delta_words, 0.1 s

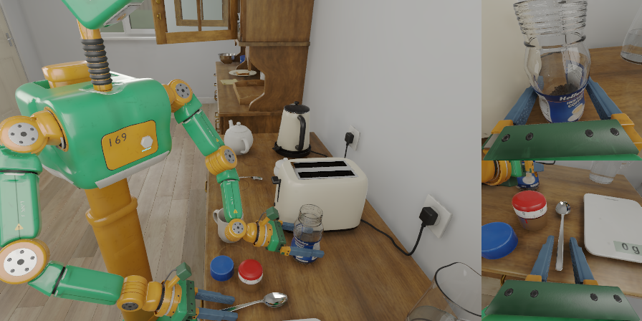R -20 625 397, 86 48 17, 19 0 -98, 30. L 210 585 570, 97 25 7, 8 -1 -100, 80. Camera 1419, 0 49 87, 100 -1 0

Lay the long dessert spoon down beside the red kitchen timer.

R down 1 away 1 tipaway 0 open 1 L right 0
